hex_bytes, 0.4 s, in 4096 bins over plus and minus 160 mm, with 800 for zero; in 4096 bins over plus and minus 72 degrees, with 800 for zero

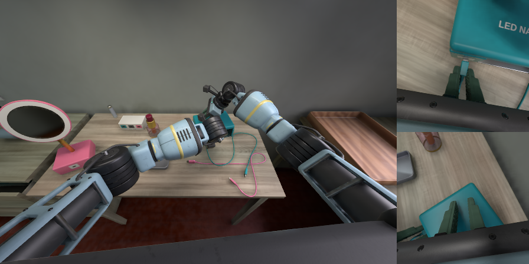R 17 438 516, -60 79 17, 16 -8 98, 19. L 33 504 403, -11 89 43, 97 1 22, 12. Base. Head -5 47. Camera 536, 0 73 68, 100 0 0

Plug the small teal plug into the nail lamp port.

7FA7F680B8087F2801CCB83B7F681D800800800FFF800800800800800
